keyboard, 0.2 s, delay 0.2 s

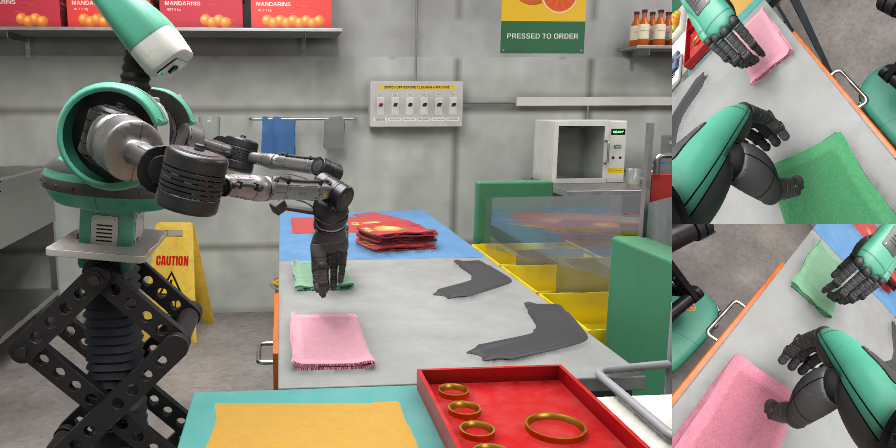R -30 368 1373, 1 99 -12, -9 12 99, 47, tips 15 16 124, 21 78 125, 4 78 125, -12 79 122, -27 80 109. L -30 366 1629, -2 99 10, -9 -10 99, 47, tips 15 -15 124, 21 -78 125, 4 -78 125, -12 -79 122, -27 -80 109. Base. Camera 1240, 0 17 99, 100 0 0

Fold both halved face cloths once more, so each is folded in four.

R> f15 x1 L> f15
